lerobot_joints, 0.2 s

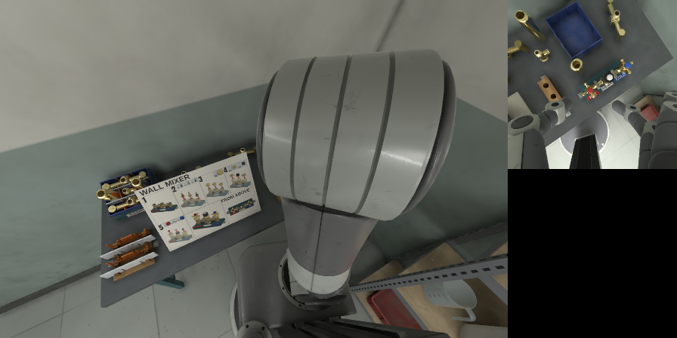R joints -84 14 -113 135 17 38 50, 450 -170 248, 31 -14 -94, -31 -95 4, 70, tips 0 -48 174, 30 122 159, 0 45 176, -30 124 157. Torso joints 809. Camera 14 147 820, 59 -8 -80, -13 -99 0
{"j1.pos": -83.9, "j2.pos": 14.0, "j3.pos": -113.0, "j4.pos": 135.4, "j5.pos": 16.5, "j6.pos": 38.0, "j7.pos": 50.4, "grip.pos": 46, "thumb_x.pos": 0.0, "thumb_y.pos": -47.8, "thumb_z.pos": 174.3, "index_x.pos": 30.3, "index_y.pos": 122.2, "index_z.pos": 159.3, "middle_x.pos": 0.0, "middle_y.pos": 45.4, "middle_z.pos": 176.4, "ring_x.pos": -30.3, "ring_y.pos": 124.2, "ring_z.pos": 157.3, "t1.pos": 809.5}

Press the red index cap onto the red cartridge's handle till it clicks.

{"j1.pos": -89.9, "j2.pos": 16.6, "j3.pos": -120.4, "j4.pos": 136.7, "j5.pos": 20.8, "j6.pos": 38.7, "j7.pos": 44.9, "grip.pos": 46, "thumb_x.pos": 0.0, "thumb_y.pos": -48.0, "thumb_z.pos": 174.2, "index_x.pos": 30.3, "index_y.pos": 125.0, "index_z.pos": 156.7, "middle_x.pos": 0.0, "middle_y.pos": 45.3, "middle_z.pos": 176.5, "ring_x.pos": -30.3, "ring_y.pos": 123.4, "ring_z.pos": 157.6, "t1.pos": 809.5}
